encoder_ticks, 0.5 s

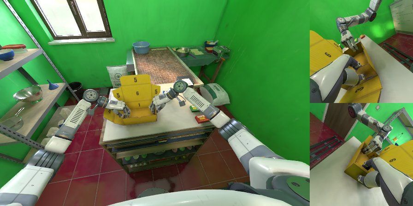R joints 46 31 -43 86 88 -76 -57, 550 -89 53, 4 17 -99, -1 99 17, 4, tips 17 48 123, 23 67 124, 6 67 124, -9 42 54, -22 42 51. L joints 41 28 -32 78 92 -85 -61, 543 114 43, -12 -27 -96, -4 96 -27, 0, tips 14 -43 124, 24 -53 126, 5 -58 126, -10 -43 55, -22 -42 51. Torso joints 719. Base. Head -9 46. Camera 123 -14 573, 69 -10 -71, -15 -99 0
2570,2397,1560,3025,3045,1189,1396,4,17,48,123,23,67,124,6,67,124,-9,42,54,-22,42,51,2518,2364,1679,2931,3095,1083,1357,0,14,-43,124,24,-53,126,5,-58,126,-10,-43,55,-22,-42,51,719,0,0,2048,1951,2570

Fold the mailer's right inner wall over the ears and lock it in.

2570,2378,1537,2983,3032,1180,1389,0,18,65,115,22,59,122,6,58,122,-10,42,57,-21,41,52,2482,2390,1696,2994,3074,1126,1308,0,21,-63,115,21,-40,120,5,-43,118,-10,-43,55,-22,-42,51,718,0,0,2048,1953,2570
